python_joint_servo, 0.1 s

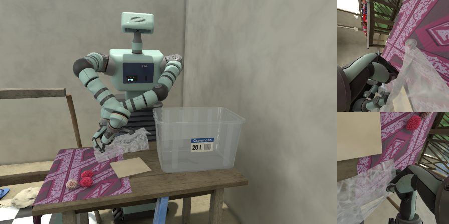R joints 101 36 -120 74 148 -101 125, 454 -187 688, -80 15 -58, 23 -81 -53, 0, tips 11 34 105, 14 42 105, 6 38 53. L joints 82 -10 -91 61 37 -74 64, 465 -224 654, 46 27 -85, -50 87 1, 0, tips 11 -38 103, 17 -42 105, 4 -41 105. Torso joints 143. Camera 1529 -192 1109, -93 26 -24, 26 97 2
right.servo_j([1.764, 0.622, -2.086, 1.284, 2.588, -1.760, 2.182])
right.gripper.move(0.000)
right.move_thumb(0.011, 0.034, 0.105)
right.move_index(0.014, 0.042, 0.105)
right.move_middle(0.006, 0.038, 0.053)
left.servo_j([1.436, -0.180, -1.584, 1.068, 0.648, -1.294, 1.111])
left.gripper.move(0.000)
left.move_thumb(0.011, -0.038, 0.103)
left.move_index(0.017, -0.042, 0.105)
left.move_middle(0.004, -0.041, 0.105)
torso.move(0.143)

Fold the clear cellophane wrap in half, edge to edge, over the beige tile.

right.servo_j([1.766, 0.623, -2.086, 1.287, 2.588, -1.760, 2.184])
right.move_thumb(0.014, 0.050, 0.100)
right.move_index(0.017, 0.029, 0.100)
right.move_middle(0.006, 0.037, 0.053)
left.servo_j([1.465, -0.167, -1.563, 1.088, 0.677, -1.263, 1.087])
left.move_thumb(0.013, -0.044, 0.100)
left.move_index(0.017, -0.036, 0.103)
left.move_middle(0.003, -0.038, 0.103)
